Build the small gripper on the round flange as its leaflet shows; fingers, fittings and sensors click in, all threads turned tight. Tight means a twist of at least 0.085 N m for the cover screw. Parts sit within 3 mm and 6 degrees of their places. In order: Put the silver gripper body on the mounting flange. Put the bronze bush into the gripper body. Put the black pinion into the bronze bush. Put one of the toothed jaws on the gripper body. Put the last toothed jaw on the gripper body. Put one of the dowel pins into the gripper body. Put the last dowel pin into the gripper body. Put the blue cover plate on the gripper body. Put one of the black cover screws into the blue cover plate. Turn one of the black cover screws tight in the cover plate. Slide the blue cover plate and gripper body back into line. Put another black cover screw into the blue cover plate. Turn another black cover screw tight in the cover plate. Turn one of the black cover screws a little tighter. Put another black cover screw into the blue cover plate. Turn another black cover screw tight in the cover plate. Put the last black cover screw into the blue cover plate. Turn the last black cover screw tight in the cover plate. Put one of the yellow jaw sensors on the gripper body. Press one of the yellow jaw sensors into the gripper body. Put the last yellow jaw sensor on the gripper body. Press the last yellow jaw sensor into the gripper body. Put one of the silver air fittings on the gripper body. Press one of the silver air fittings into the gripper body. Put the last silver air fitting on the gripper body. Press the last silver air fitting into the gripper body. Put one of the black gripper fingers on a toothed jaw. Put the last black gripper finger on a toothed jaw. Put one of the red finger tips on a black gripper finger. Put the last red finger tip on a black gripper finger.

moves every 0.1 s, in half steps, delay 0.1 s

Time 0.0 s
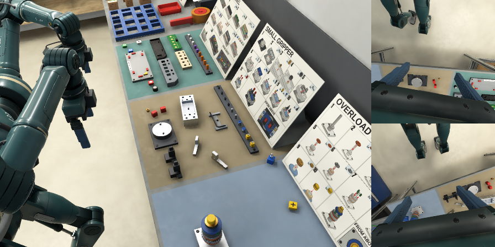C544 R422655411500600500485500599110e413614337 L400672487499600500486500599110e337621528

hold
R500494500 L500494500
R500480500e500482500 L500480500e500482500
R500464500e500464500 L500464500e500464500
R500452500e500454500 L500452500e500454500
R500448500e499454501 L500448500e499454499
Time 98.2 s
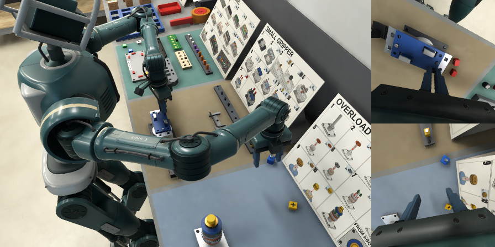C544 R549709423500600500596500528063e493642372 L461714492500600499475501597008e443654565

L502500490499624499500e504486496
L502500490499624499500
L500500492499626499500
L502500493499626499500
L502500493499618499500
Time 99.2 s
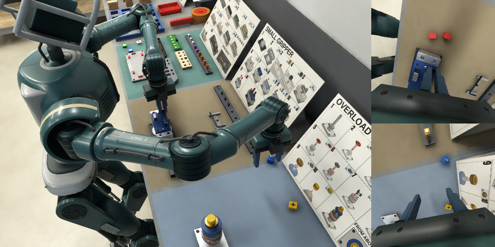C544 R549709423500600500596500528063e493642372 L461714492500600499593501537008e444651565

L504500496499500499505
L504500496499502499500
hold
L499500501500492500500
L499500501500450500500
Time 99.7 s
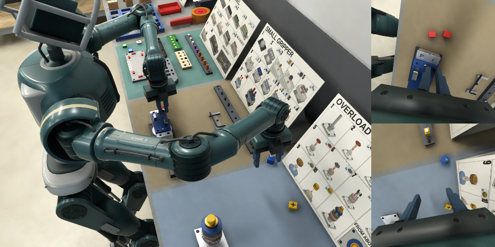C544 R549709423500600500596500528063e493642372 L461714491500600498592500538013e444651565

L500500500499406501500e499504501
L500500500499384501500
L500500500499380501500
L500500500499378501500
L500500500499378501500e500502500
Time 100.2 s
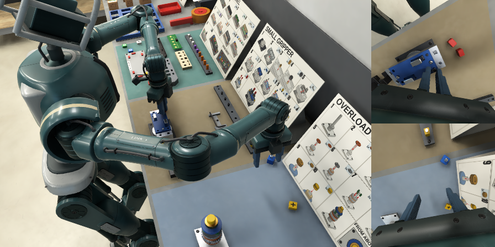C544 R549709423500600500596500528063e493642372 L461714492500600498518501598014e443653565

L499500499499378501500
L497500497497380500500
L498500494497380500500
L498500494496378501500
L500498494496378501500
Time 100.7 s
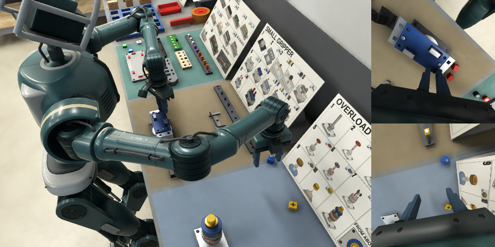C544 R549709423500600500596500528063e493642372 L461714492500600499420501560014e443655565

L502500496497378500500
L502500496497378500500
L502500496497378500500e500506497
L501500499497378500500
L500500500499378501500
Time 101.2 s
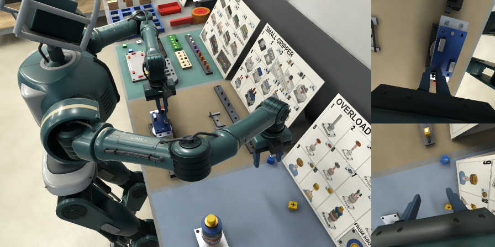C544 R549709423500600500596500528063e493642372 L461714491501600498411500455013e443658565

L499500501499378501500
L500500500499378501500
L499500499499378501500
L499500499499378501500e500508497
L499500499499378501500
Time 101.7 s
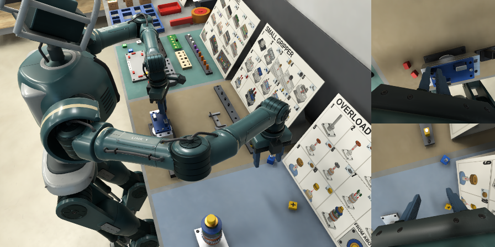C544 R549709423500600500596500528063e493642372 L461714492501600498501498400014e442661565

L497500497499380501500
L499500496499378501500
L499500493499378501500
L500500494497378500500e499512499
L500500494497386500486
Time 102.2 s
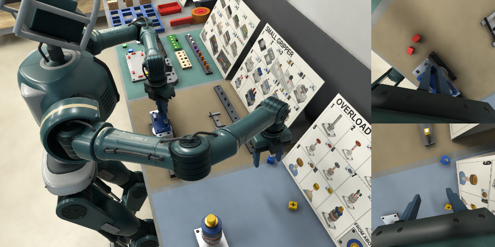C544 R549709423500600500596500528063e493642372 L461714492501600499590499456014e442665565

L502500496497428500500
L501500499499472501500
hold
L504500499499508499500
L504500499500550497500
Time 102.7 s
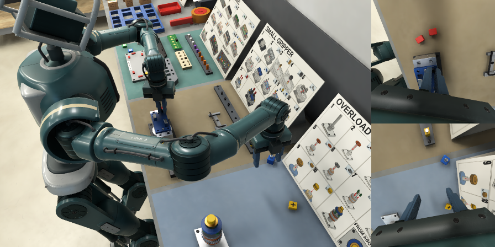C544 R548709423500600500596500528063e493642372 L460714491500600498599500486009e441666565

L504500499500594497500
L506500498500618497500
L506500498500624497500
L509500498500624497500e504480502
L509500498499622496500e501480504
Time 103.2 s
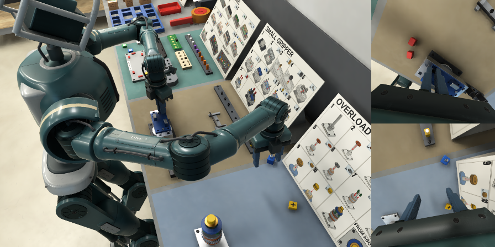C544 R548709423500600500596500528063e493642372 L460714492499600499544500410009e442663565

L510500496499624496500e501484504
L509500495499624496500e503486500
L510500494499624496500e503488500
L509500492497624497500e503486500
L510500491497624497500
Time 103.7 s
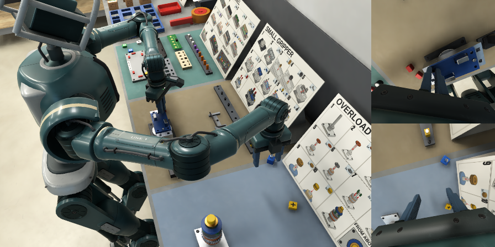C544 R548709423500600500596500528063e493642372 L460714493499600499440499420009e442659565

L506500492497626497500
L508500491497624497500
L508500491497624497500
L506500489497624497500
L505500490497624497500
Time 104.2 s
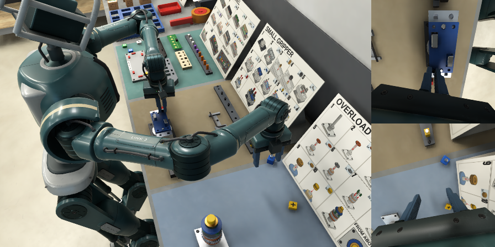C544 R548709423500600500596500528063e493642372 L460714493500600500402500518008e443657565

L505500490499624499500e503486500
L505500490499626499500e504482499
L505500490499624499500
L505500490499624499500
L503500492499624499500
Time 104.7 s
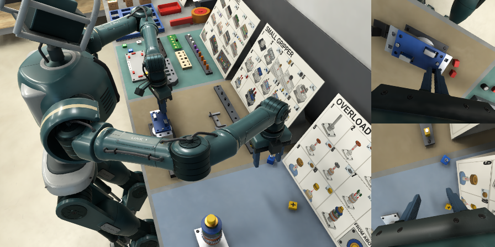C544 R549709423500600500596500528063e493642372 L461714492500600500472500596008e443653565

L503500492499624499500
L503500492499624499500
L503500492499624499500e503486497
L503500492499626499500
L503500492499616499500
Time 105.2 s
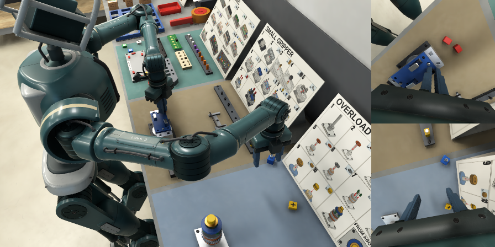C544 R549709423500600500596500528063e493642372 L461714492500600499573501568008e443651565

L505500493499574499500
L503500495499530499500
hold
hold
L503500495497502497510
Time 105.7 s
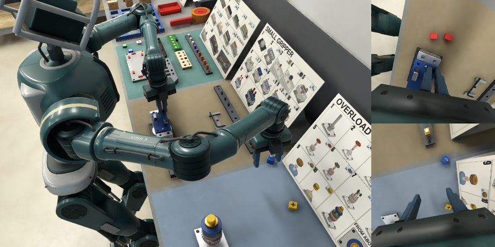C544 R549709423500600500596500528063e493642372 L461714492499600499591501541008e444651565

L503500495497502497505
L501502499500494500500
L500500500500452500500
L501500501499408501500
L500500500499384501500
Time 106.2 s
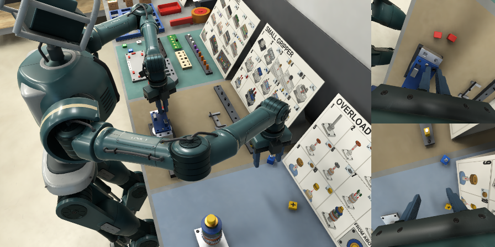C544 R549709423500600500596500528063e493642372 L461714491500600498573501568013e444652565

L500500500499378501500e500502500
L500500500499378501500
L500500500499378501500
L499500499499378501500
L497500497497378500500
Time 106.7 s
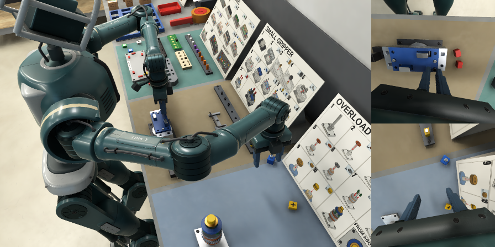C544 R549709423500600500596500528063e493642372 L462714492500600499471501596014e443653565

L496500496497378500500
L499500493496378501500
L500500494496378501500e499504501
L502500496497380500500
L502500496497380500500
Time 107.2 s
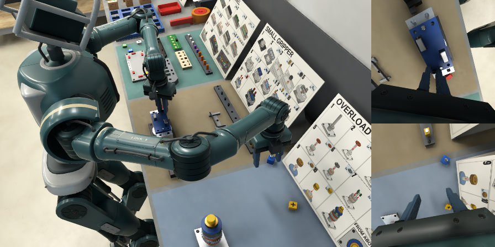C544 R549709423500600500596500528063e493642372 L461714492500600499401500516014e443656565

L502500496497378500500
L500500500499376501500
L499500501499378501500
L500500500499378501500
L499502499500378500500
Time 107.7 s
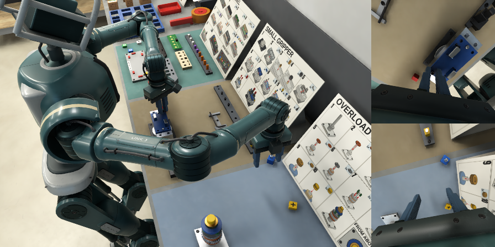C544 R549709423500600500596500528063e493642372 L461714491500600498442498419013e442660565

L499500499500378500500e502508496
L499500499499378501500
L499500499499380501500
L499500496499380501500
L499500496497378500500e499512499
